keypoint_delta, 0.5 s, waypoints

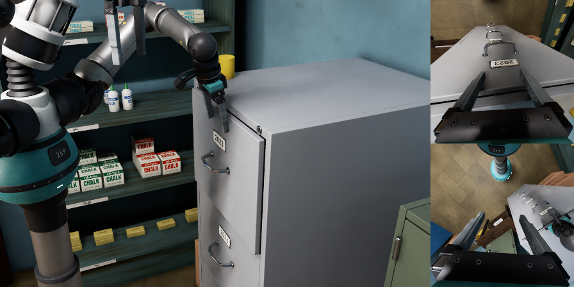R -178 208 891, 0 100 0, 37 0 93, 80. L 4 454 1127, 16 96 23, -45 -13 88, 80. Camera 1837, 0 42 91, 100 1 0

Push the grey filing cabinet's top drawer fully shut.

R500500500 L519499508507500498504499506
